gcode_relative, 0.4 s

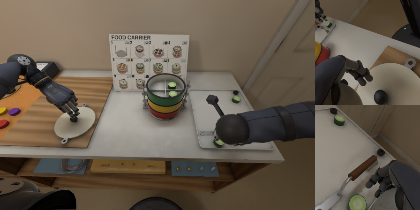R 426 -184 924, 17 10 -98, 52 -86 0, 29, tips 15 17 124, 15 77 126, 6 44 74, -10 40 66, -22 39 59. L 393 464 942, 0 0 -100, 21 98 0, 43, tips 15 -18 124, 24 -76 125, 6 -76 125, -10 -40 66, -21 -39 60. Base. Head 12 48. Camera 128 17 1381, 65 14 -74, 21 -98 0

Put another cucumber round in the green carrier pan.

T1 G91 G1 X0.1 Y-0.1 Z-4.0 A0.0 B0.0 C0.0 S29.5
T1 M100 (thumb) -0.1 -1.3 0.0
T1 M100 (index) 0.1 1.9 0.0
T2 G91 G1 X0.0 Y0.0 Z0.0 A0.0 B0.0 C0.0 S43.7
